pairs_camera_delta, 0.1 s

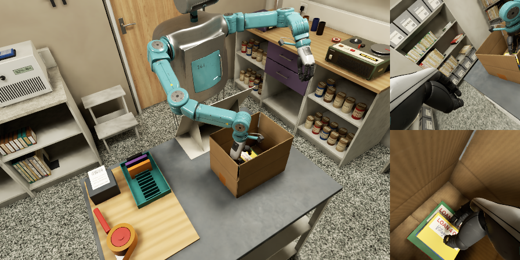R 233 126 1116, 56 36 75, -66 74 13, 35, tips 15 22 124, 21 71 126, 4 72 126. L 501 -243 1129, 9 78 62, -25 -59 77, 6, tips 15 -36 124, 21 -57 125, 4 -57 125. Base. Camera 972, -7 -72 -69

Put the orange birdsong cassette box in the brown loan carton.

R: position x=-2 y=-41 z=-37 grip=+1 thumb thumb_x=+0 thumb_y=+0 thumb_z=+0 index index_x=+0 index_y=+0 index_z=+0 middle middle_x=+0 middle_y=+0 middle_z=+0 | L: position x=+0 y=+0 z=+0 thumb thumb_x=+0 thumb_y=+0 thumb_z=+0 index index_x=+0 index_y=+0 index_z=+0 middle middle_x=+0 middle_y=+0 middle_z=+0 | base forward=+0 left=+0 turn_left=+0.0
